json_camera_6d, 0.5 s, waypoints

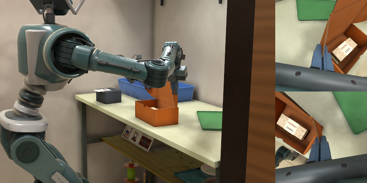R 165 0 1797, 12 84 52, 94 7 -33, 1. L 57 -26 2030, 75 63 -22, -41 17 -90, 1. Base. Camera 1231, 0 -98 -18
{"right": {"position": [0.165, 0.000, 1.797], "rotation": [0.317, -0.535, 0.783, 0.940, 0.070, -0.333], "gripper": 0.001}, "left": {"position": [0.057, -0.026, 2.030], "rotation": [0.526, -0.759, -0.383, -0.407, 0.170, -0.897], "gripper": 0.001}, "base": [0.000, 0.000, 0.000]}

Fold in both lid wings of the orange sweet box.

{"right": {"position": [0.152, -0.001, 1.805], "rotation": [0.597, -0.503, 0.625, 0.767, 0.129, -0.629], "gripper": 0.003}, "left": {"position": [0.053, -0.023, 2.013], "rotation": [0.580, -0.792, -0.191, -0.065, 0.188, -0.980], "gripper": 0.003}, "base": [0.000, 0.000, 0.000]}
